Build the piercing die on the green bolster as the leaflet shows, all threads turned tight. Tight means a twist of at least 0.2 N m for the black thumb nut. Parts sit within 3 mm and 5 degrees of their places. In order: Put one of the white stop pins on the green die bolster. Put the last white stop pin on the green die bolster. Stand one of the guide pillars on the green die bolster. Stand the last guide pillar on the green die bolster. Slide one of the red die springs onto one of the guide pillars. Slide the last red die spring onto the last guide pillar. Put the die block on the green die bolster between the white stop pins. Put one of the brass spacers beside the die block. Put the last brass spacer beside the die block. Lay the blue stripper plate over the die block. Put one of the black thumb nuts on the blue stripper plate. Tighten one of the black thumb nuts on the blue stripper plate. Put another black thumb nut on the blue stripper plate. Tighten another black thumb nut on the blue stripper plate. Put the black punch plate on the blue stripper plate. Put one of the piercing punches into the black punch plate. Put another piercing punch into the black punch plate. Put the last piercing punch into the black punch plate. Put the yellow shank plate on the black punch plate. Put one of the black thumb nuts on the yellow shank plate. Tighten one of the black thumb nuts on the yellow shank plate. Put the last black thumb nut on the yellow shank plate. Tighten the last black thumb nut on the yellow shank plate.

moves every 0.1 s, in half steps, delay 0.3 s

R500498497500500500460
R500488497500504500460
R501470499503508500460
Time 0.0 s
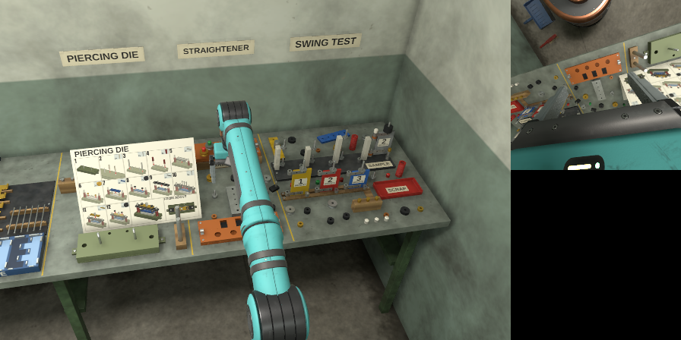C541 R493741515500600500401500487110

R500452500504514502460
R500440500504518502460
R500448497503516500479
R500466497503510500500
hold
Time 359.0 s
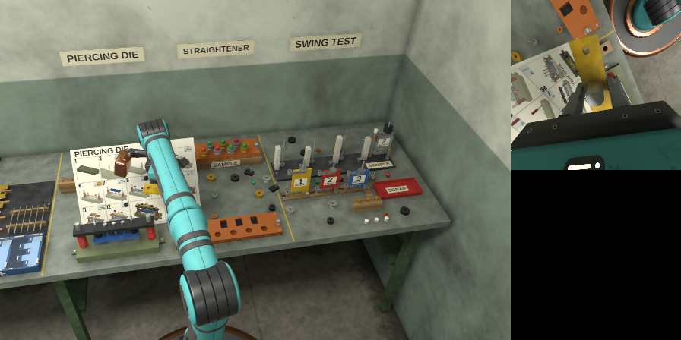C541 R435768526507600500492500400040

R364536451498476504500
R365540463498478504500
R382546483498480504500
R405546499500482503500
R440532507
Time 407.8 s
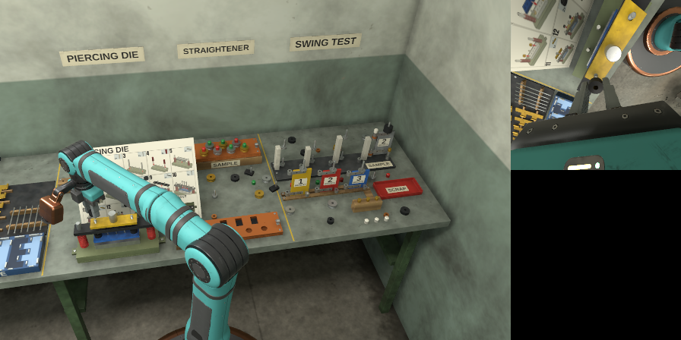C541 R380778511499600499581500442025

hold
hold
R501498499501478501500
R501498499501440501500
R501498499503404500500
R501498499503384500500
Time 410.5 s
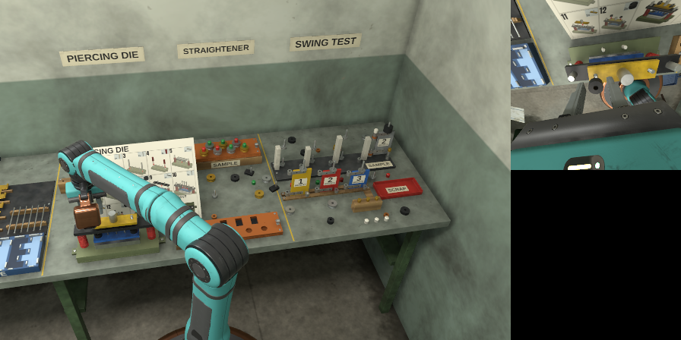C541 R380778511500600500595500530039

R501498499500618500500
R500498497500620500500
R501498499500484500500
hold
hold
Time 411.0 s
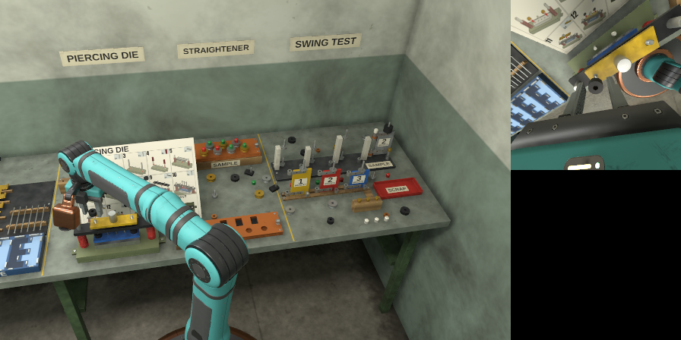C541 R380778511500600500596500473039

hold
hold
R501498499500494500520
R501498499500494500500
R501498499500490500500
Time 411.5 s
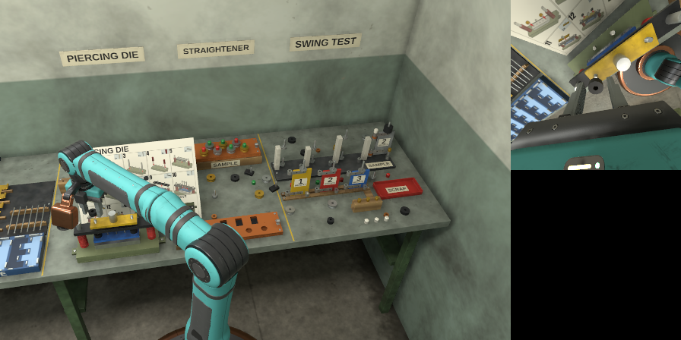C541 R380778511500600500598500479039

R501498499500490500500
R501498499500490500500
R503498497500490500500
R502498496500488500500
R502496496501488501500
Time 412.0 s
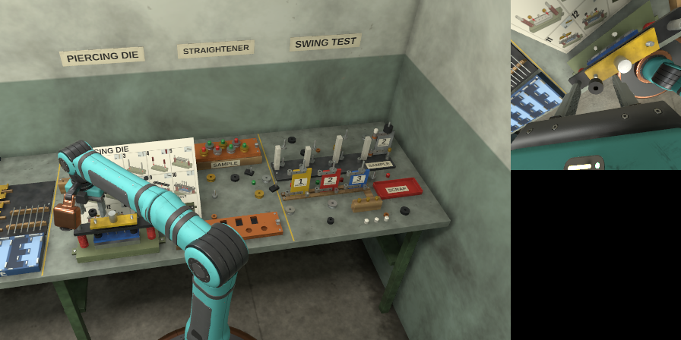C541 R380778511500600499599500484059

R501496499501490501500
hold
R501498499500496500500
hold
hold
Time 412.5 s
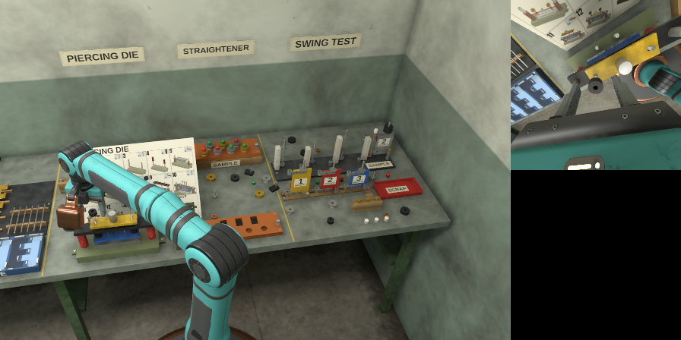C541 R380778511500600500600500492059

hold
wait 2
R501498499500518500500
R501498499500554500500
R501498499500590500500
R501498499500612500500
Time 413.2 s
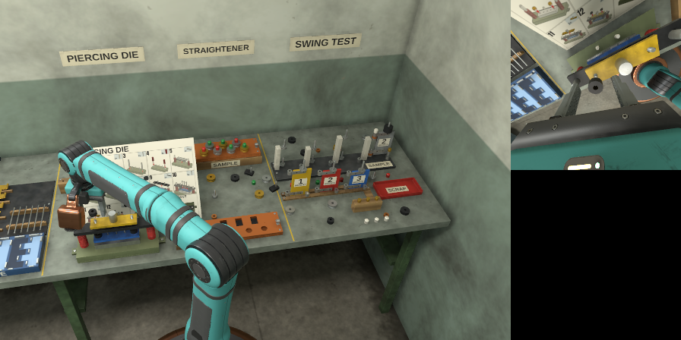C541 R380778511500600500600500493059

R501498499500620500500
R501498499500624500500
R501498499500468500500
hold
hold
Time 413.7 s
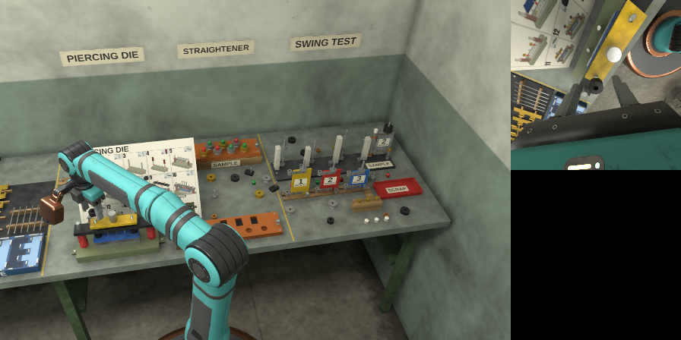C541 R380778511500600500575500434059

hold
hold
R501498499500492500530
R501498499500494500500
R501498499500492500500
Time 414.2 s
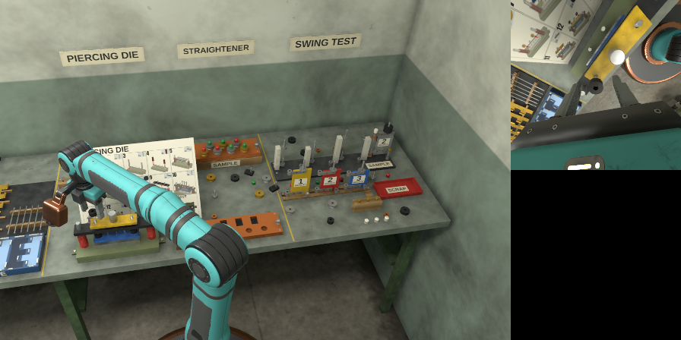C541 R380778511500600500588500452059

R501498499500490500500
R501498499500490500500
R503498497500488500500
R503498497500488500500
R500496497501488501500
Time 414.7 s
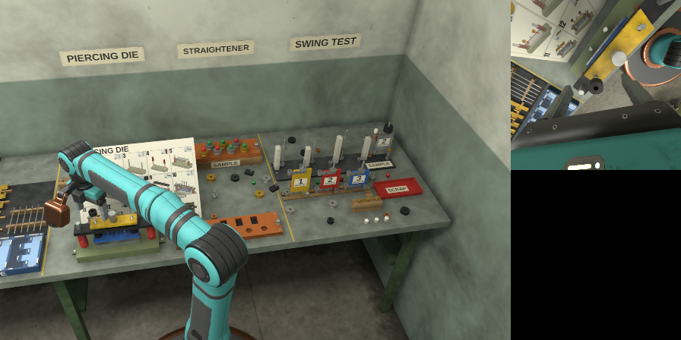C541 R380778511500600499590500457089

R500496497501490501500
hold
R501498499
hold
hold
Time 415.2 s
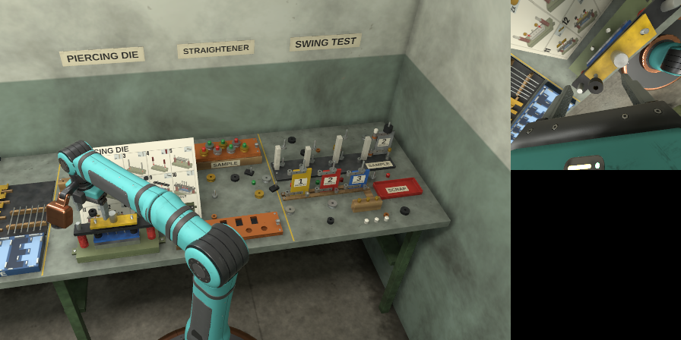C541 R380778511500600500593500464089

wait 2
R501498499500518500500
R501498499500556500500
R501498499500592500500
R502498496500616500500
R502496496500624500500
R503496497500628500500
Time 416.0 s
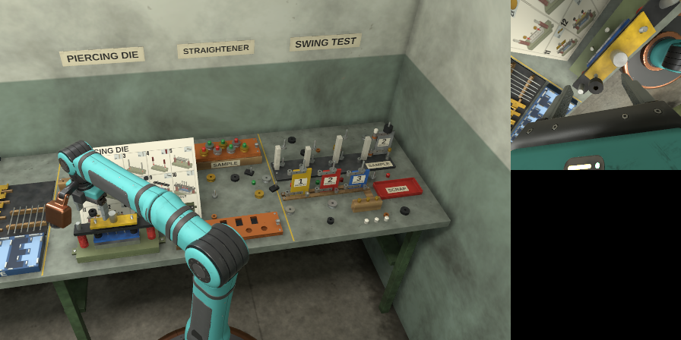C541 R380778511500600500590500456089

R501498499500468500500
hold
hold
hold
hold
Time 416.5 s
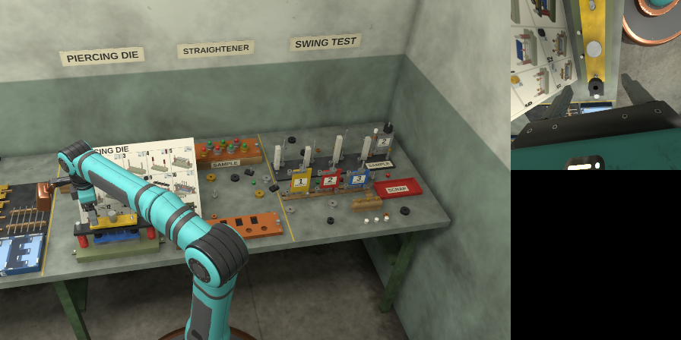C541 R380778511500600500536500407089

R501498499500490500521
R501498499500492500500
R501498499500490500500
R501498499500490500500
R501498499500490500500
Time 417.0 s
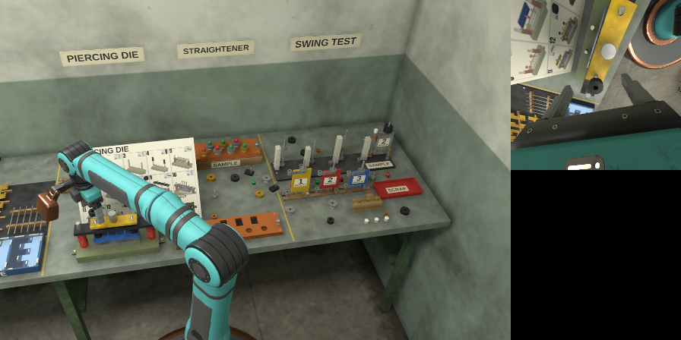C541 R380778511500600500569500428092

R501498499500490500500
R501498499500490500500
R501498499501488501500
R501498499501490501500
R501498499500492500500
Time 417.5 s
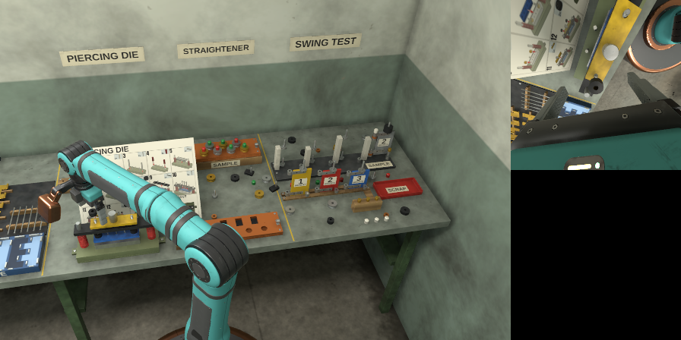C541 R380778511500600500574500433110

R501498499500496500500
hold
hold
hold
hold
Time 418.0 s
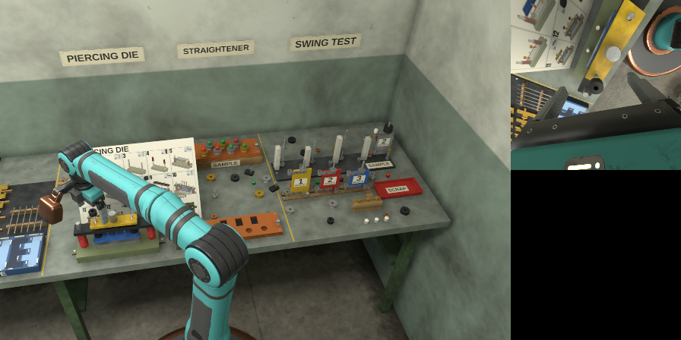C541 R380778511500600500579500438110

hold
R501498499500518500500
R501498499500558500500
R501498499500596500500
R503498497500620500500
R502498496500628500500
R502498496500630500500
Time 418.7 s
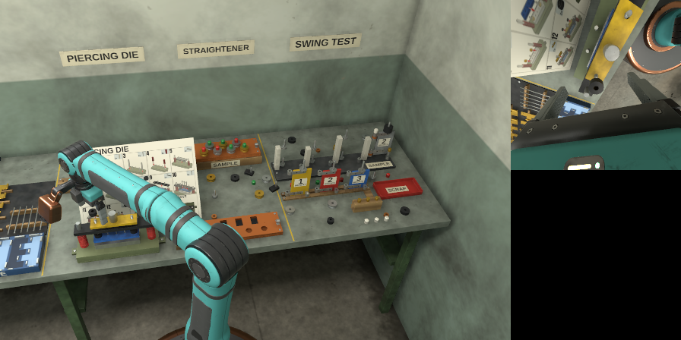C541 R380778512500600500572500431110

R501498499500466500500
hold
hold
hold
hold
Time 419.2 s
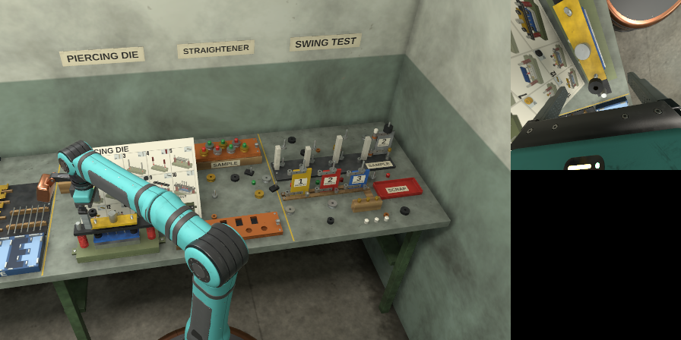C541 R380778511500600499503499400110

R501498499500492500500
R501498499500492500500
R501498499500490500500
R501498499500490500500
R501498499500490500500
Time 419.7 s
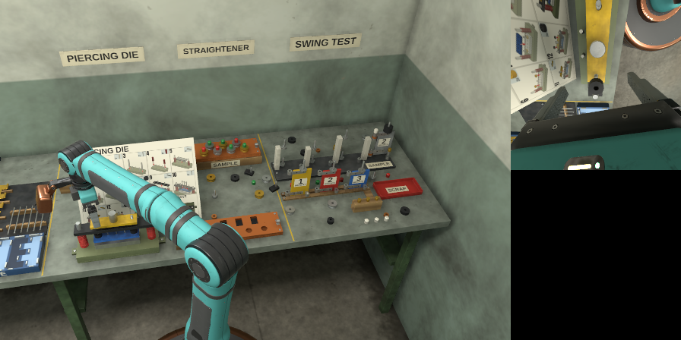C541 R380778512500600500543500410110

R501498499500490500500
R501498499500490500500
R501496499501490501500
R501496499501490501500
R501498499500492500500
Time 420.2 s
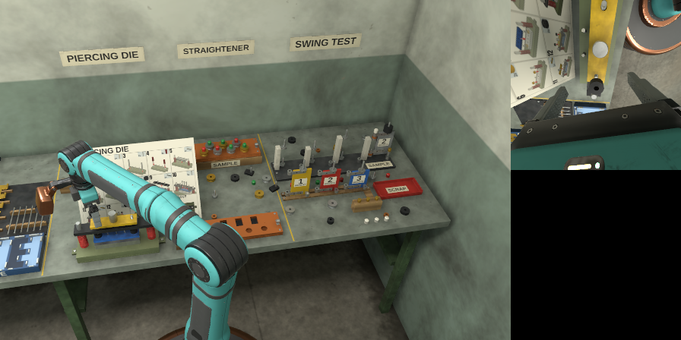C541 R380778512500600500550500413110

hold
R501498499500498500500
hold
hold
hold
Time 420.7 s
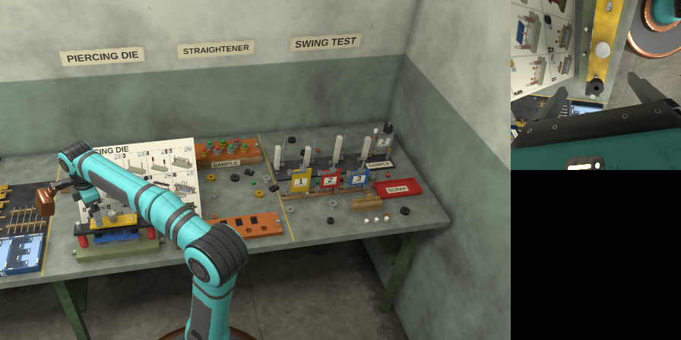C541 R380778512500600500555500416110

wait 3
R501492499
R501488499
R503484497
R502484496
R502482496
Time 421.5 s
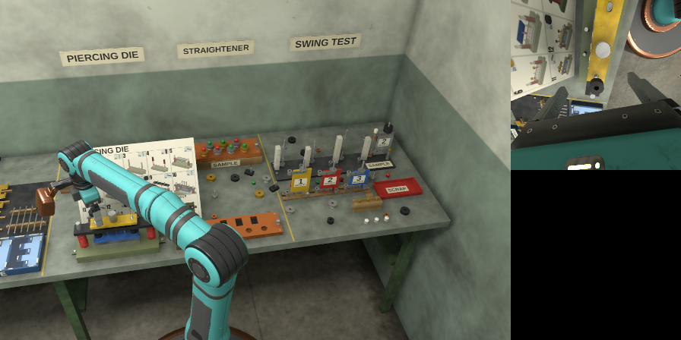C541 R380778512500600500555500417110

R500482497
hold
hold
hold
hold
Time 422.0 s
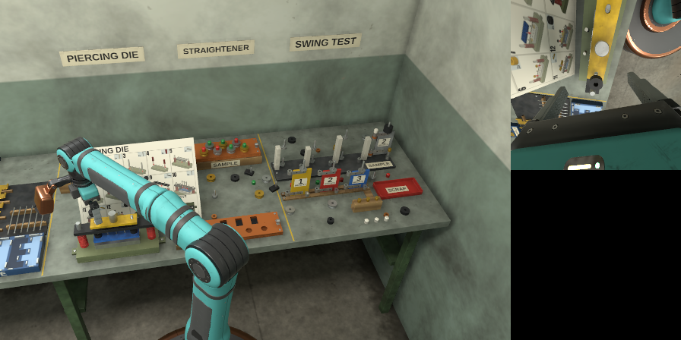C541 R380775511500600500555500417110

R503498497500522500500
R503498497500560500500
R501498499500598500500
R501498499500618500500
R501498499500628500500
R501498499500484500500
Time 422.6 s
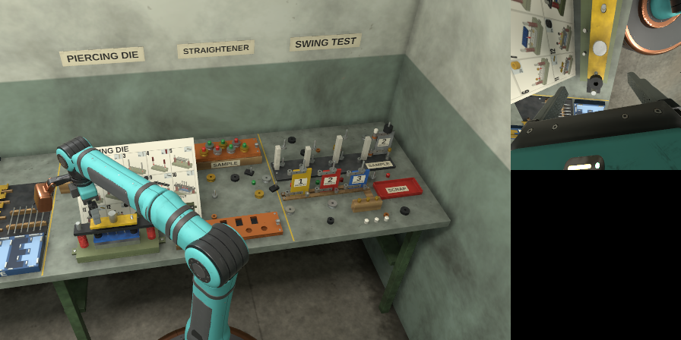C541 R380774511500600500545500411110

hold
hold
hold
hold
R501498499500492500500
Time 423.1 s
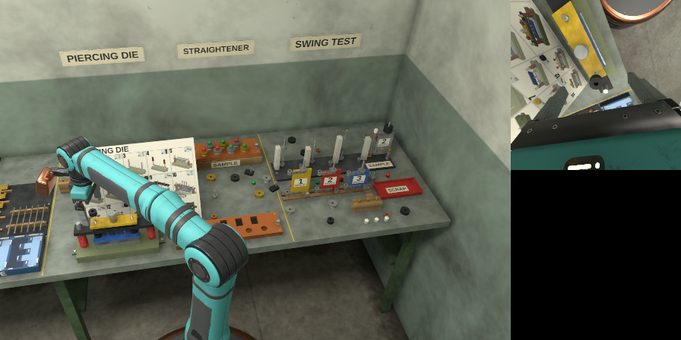C541 R380774511500600499502499400110

R501498499500492500500
R501498499500490500500
R503498497500490500500
R503498497500490500500
R503498497500490500500
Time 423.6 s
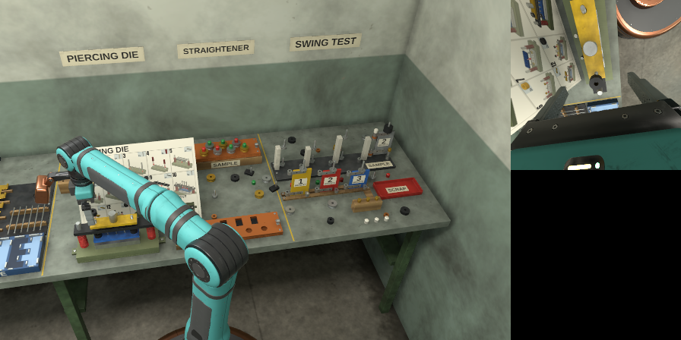C541 R380774512500600500523500403110

R501498499501490501500
R501498499501490501500
R500496497500490500500
R500496497500492500500
hold
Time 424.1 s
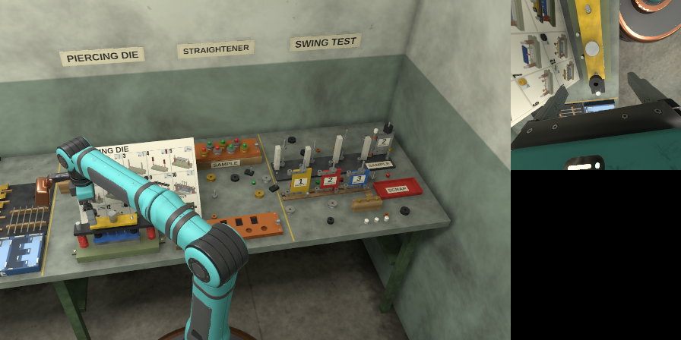C541 R380774511500600500530500405110

R501498499
hold
hold
hold
hold
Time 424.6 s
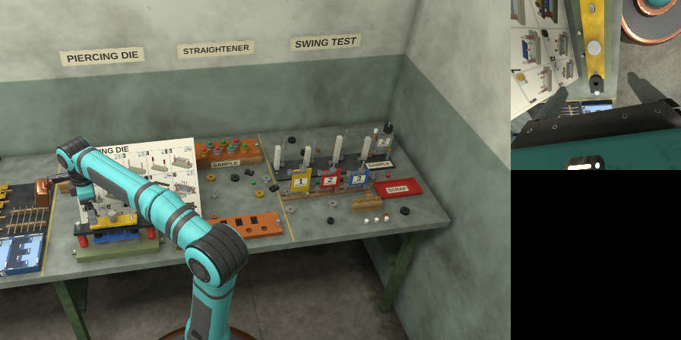C541 R380774511500600500535500406110

R501492499
R501488499
R501484499
R501482499
R501482499
R502482496
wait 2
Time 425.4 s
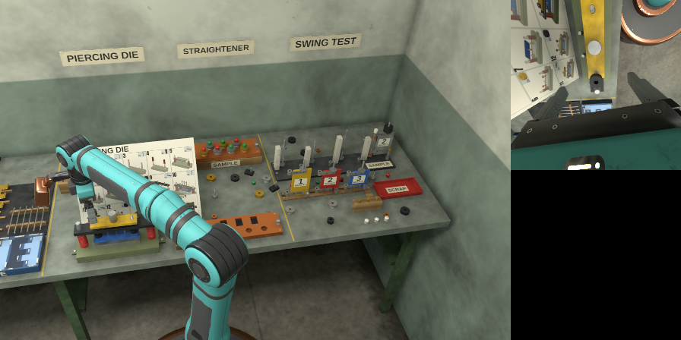C541 R380773511500600500535500406110

R501496499
hold
hold
R501498499500522500500
R501498499500558500500
R501498499500594500500
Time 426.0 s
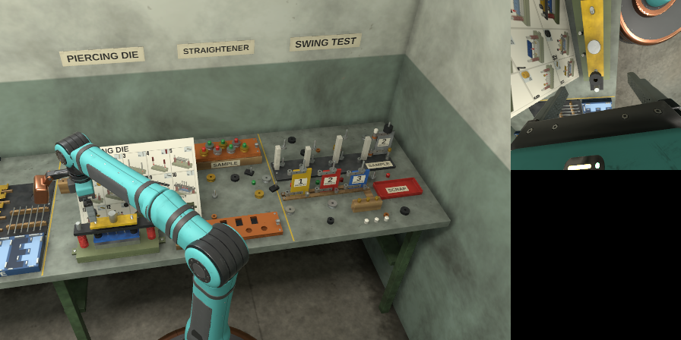C541 R380770511500600500535500406110

R501498499500614500500
R503498497500622500500
R501498499500484500500
hold
hold
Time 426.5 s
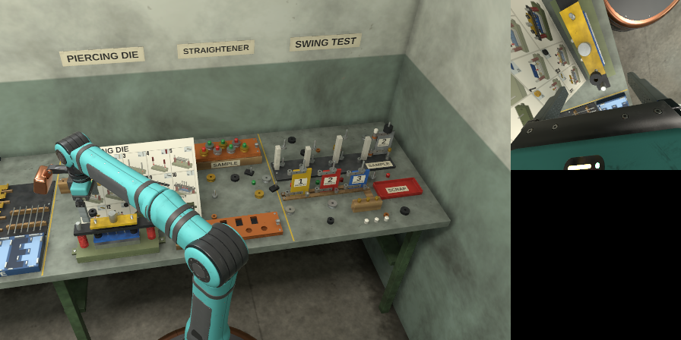C541 R380770511500600500494500400110

hold
hold
R501498499500494500500
R501498499500494500500
R501498499500490500500
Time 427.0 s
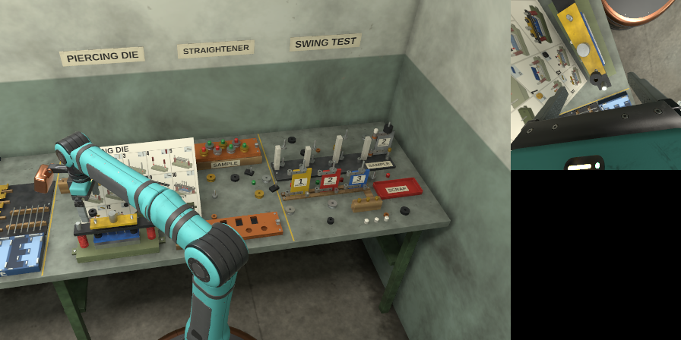C541 R380771511500600500499500400110

R503498497500490500500
R503498497500490500500
R503498497500490500500
R501498499501488501500
R501498499501488501500
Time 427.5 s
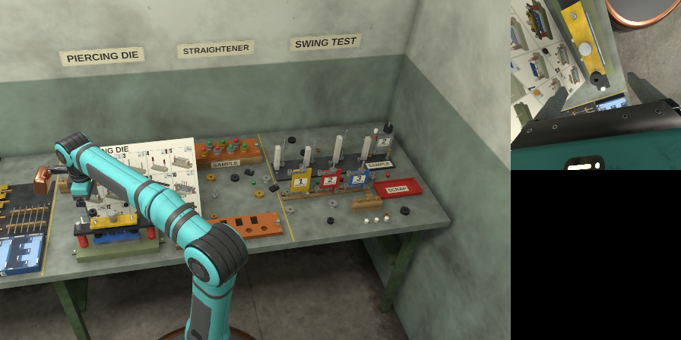C541 R380771512500600499505499400110

R500496497500490500500
R500496497500492500500
hold
R501498499
hold
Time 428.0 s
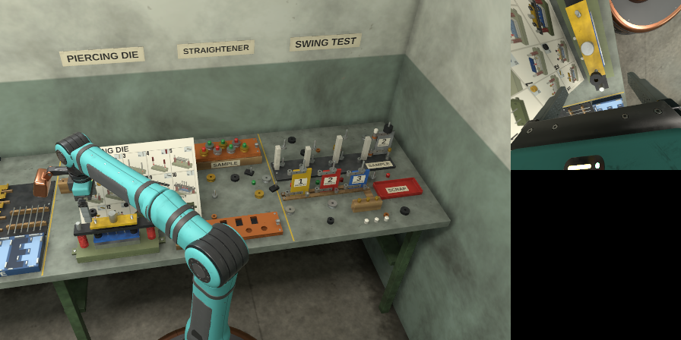C541 R380771511500600500513500401110

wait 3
R501492499
R501488499
R501484499
R503484497
R503482497
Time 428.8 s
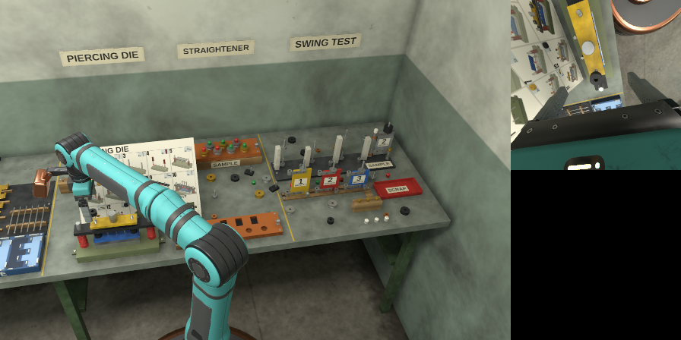C541 R380770511500600500515500401110

R503482497
hold
hold
hold
hold
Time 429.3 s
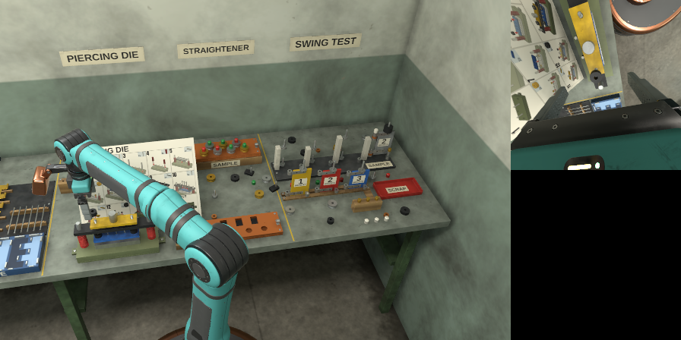C541 R380767511500600500515500401110

R501498499500506500500
R500498497500538500500
R500498497500576500500
R501498499500604500500
R501498499500616500500
R501496499500620500500
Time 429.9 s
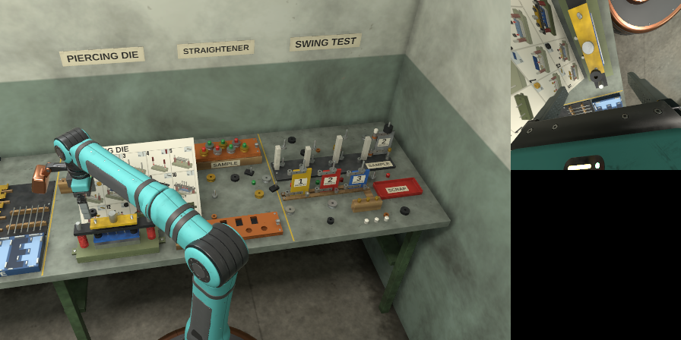C541 R380767511500600500509500400110

R501496499500622500500
R501498499500464500500
hold
hold
hold
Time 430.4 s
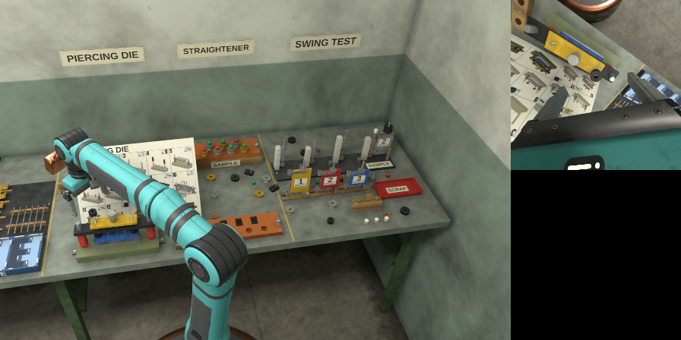C541 R380767511500600499436499423110

hold
R503498497500480500500
R503498497500468500500
R501498499501456501500
R501498499501450501500
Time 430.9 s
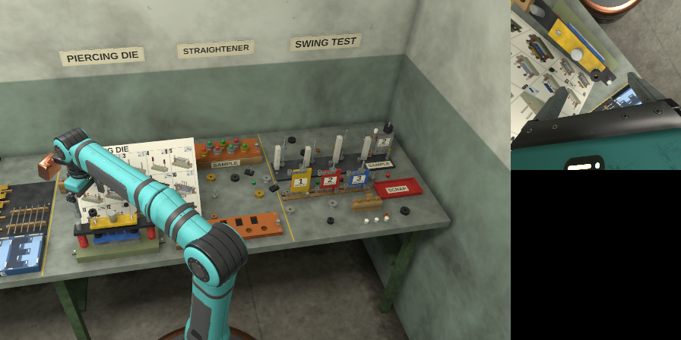C541 R380767511500600499464499407110

R501498499500450500500
R501498499500452500500
R501498499500466500500
hold
hold
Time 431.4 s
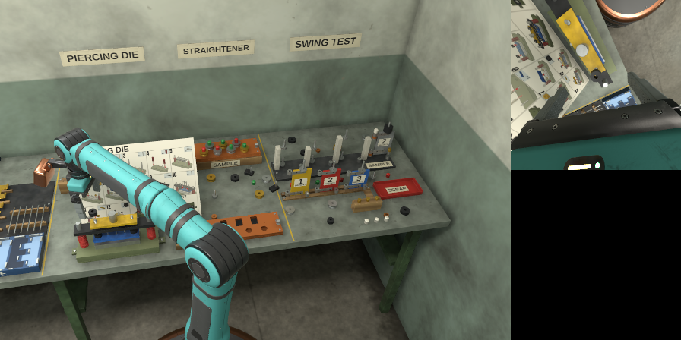C541 R380767511500600500492500400110

R501498499500498500500
hold
hold
R501500499
R502504496
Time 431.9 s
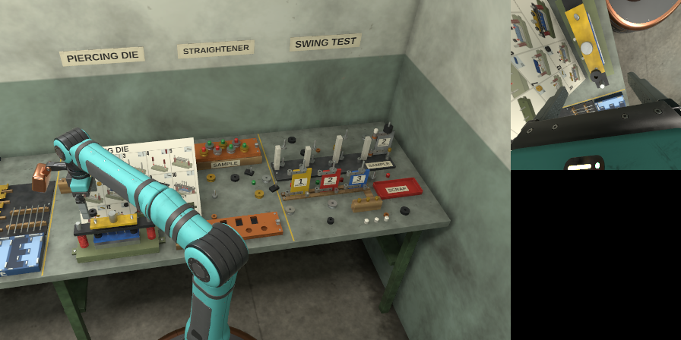C541 R380767512500600500507500400110

R502508496
R502512496
R501512499
R501514499
R501514499
R501514499
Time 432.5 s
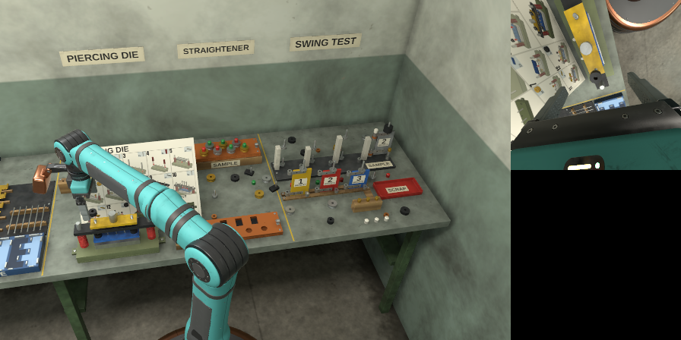C541 R380769511500600500507500400110

R501512499
R501512499
R501512499
R501514499
R501514499
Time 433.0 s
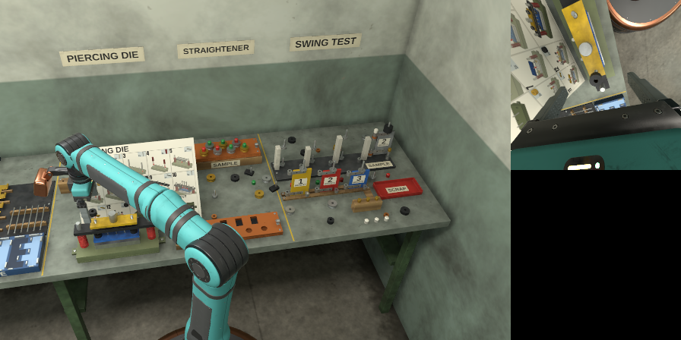C541 R380772511500600500507500400110

R501514499
R500512497
R500512497
R502512496
R503514497
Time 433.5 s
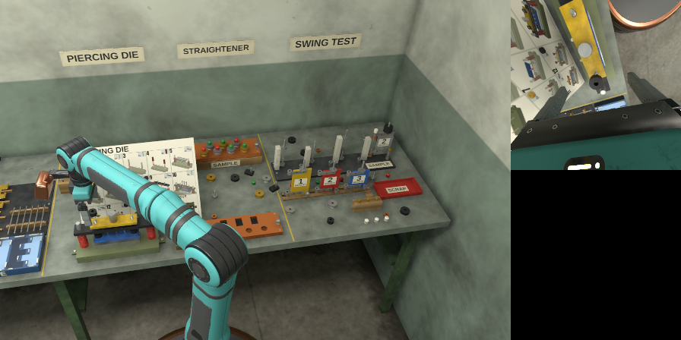C541 R380775511500600500507500400110

R503510497
R501506499
hold
hold
hold
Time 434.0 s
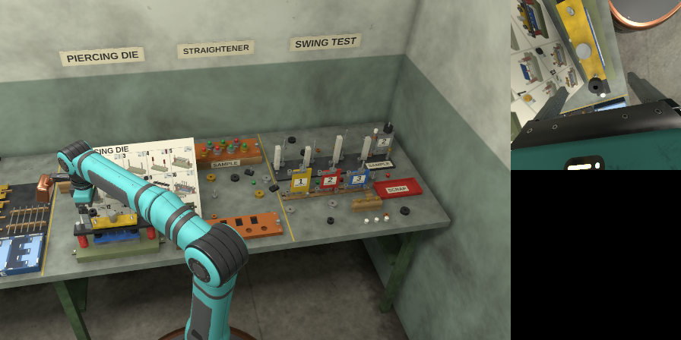C541 R380778511500600500507500400110

R501498499500500500460
R501498499500500500460
R501498499500500500460
R501498499500500500460
R501498499500500500460
R501498499500500500460
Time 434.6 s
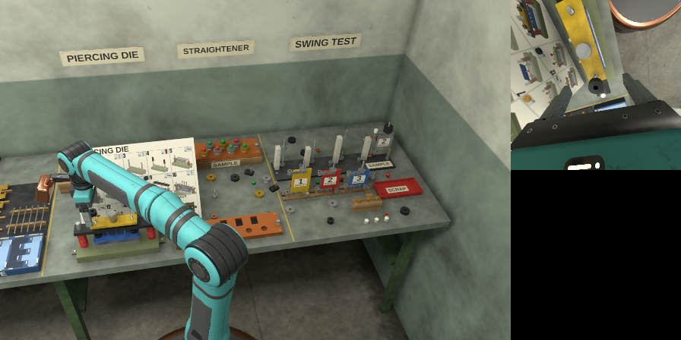C541 R380778511500600500507500400083

R501498499500500500475
hold
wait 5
R503498497501478501500
R503498497501440501500
R503496497501404501500
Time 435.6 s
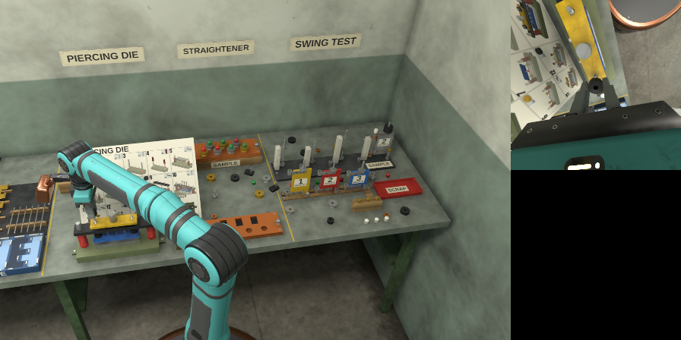C541 R380778511500600499507499400025

R501496499500382500500
R501496499500374500500
R501496499500372500500
R501496499500372500500
R501496499501372501500
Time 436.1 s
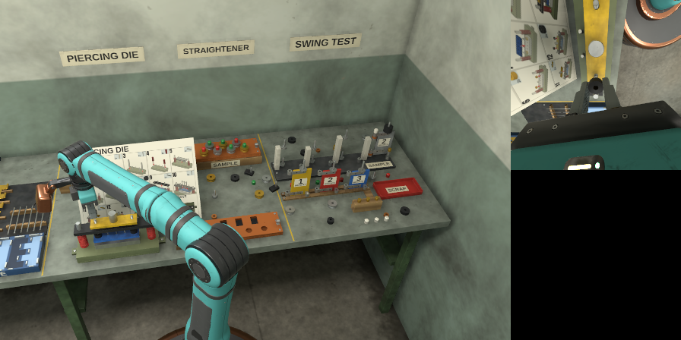C541 R380778511500600500548500412025

R501496499501372501500
R501496499501372501500
R501496499503372500500
R501496499503372500500
R501498499500396500500
